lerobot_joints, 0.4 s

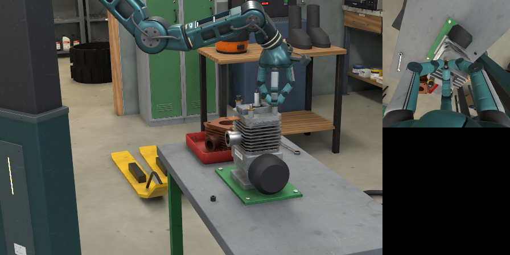R joints 63 35 73 18 -72 153, 360 -470 258, 0 0 -100, -81 58 0, 10, tips 0 -14 151, 11 6 150, -12 7 152. Torso joints 828. Base. Camera -1030 -1163 664, 78 55 -30, 57 -82 -3
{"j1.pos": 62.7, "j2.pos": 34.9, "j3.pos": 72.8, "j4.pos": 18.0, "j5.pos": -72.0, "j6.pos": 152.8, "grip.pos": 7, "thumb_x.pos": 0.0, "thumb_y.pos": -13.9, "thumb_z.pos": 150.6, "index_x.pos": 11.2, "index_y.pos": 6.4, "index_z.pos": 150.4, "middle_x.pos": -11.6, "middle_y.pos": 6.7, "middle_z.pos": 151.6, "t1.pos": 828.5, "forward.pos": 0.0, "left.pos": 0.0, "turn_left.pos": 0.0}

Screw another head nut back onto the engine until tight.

{"j1.pos": 65.5, "j2.pos": 40.0, "j3.pos": 63.0, "j4.pos": 33.8, "j5.pos": -81.8, "j6.pos": 122.2, "grip.pos": 8, "thumb_x.pos": 0.0, "thumb_y.pos": -15.7, "thumb_z.pos": 151.7, "index_x.pos": 12.8, "index_y.pos": 7.3, "index_z.pos": 151.5, "middle_x.pos": -12.0, "middle_y.pos": 6.9, "middle_z.pos": 151.3, "t1.pos": 828.5, "forward.pos": 0.0, "left.pos": 0.0, "turn_left.pos": 0.0}
